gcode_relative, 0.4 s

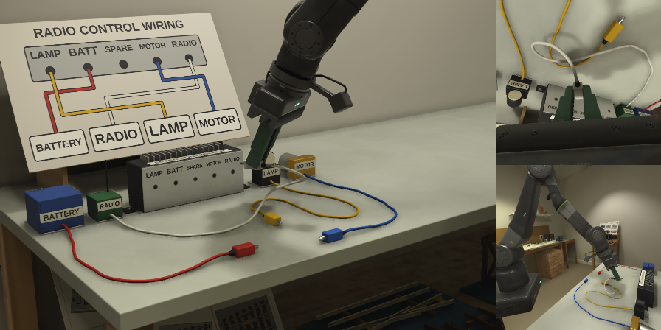R 583 -151 83, 40 -11 -91, 26 97 0, 13. Camera 391 922 355, 18 -95 -25, -98 -18 -2

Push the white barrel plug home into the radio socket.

G91 G1 X8.8 Y-18.4 Z-17.5 A0.1 B-0.1 C-21.6 S0.0
